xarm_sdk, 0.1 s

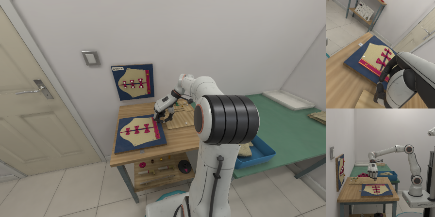R 536 8 50, 0 0 -100, 1 100 0, 0, tips 24 51 155, 26 79 157, 10 62 93, -14 59 83, -30 58 75. Base. Head -14 37. Camera 26 135 553, 78 -19 -60, -24 -97 0
arm.set_servo_cartesian([535.9, 8.2, 50.4, -179.8, -0.1, 179.2])
arm.set_gripper_position(0)
arm.move_thumb(24.3, 51.2, 154.7)
arm.move_index(26.4, 79.0, 157.0)
arm.move_middle(9.5, 62.2, 92.9)
arm.move_ring(-13.9, 59.3, 82.5)
arm.move_little(-30.3, 57.9, 74.9)
base.move(0.0, 0.0, 0.0)
head.move(-13.6, 36.6)

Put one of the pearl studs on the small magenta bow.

arm.set_servo_cartesian([540.8, 62.7, 65.8, -179.9, -0.2, 179.2])
arm.move_thumb(24.6, 57.2, 151.7)
arm.move_index(27.4, 73.5, 153.9)
arm.move_middle(9.5, 63.2, 89.9)
arm.move_ring(-14.5, 60.7, 80.3)
arm.move_little(-30.3, 58.6, 73.4)
base.move(0.0, 0.1, 0.0)
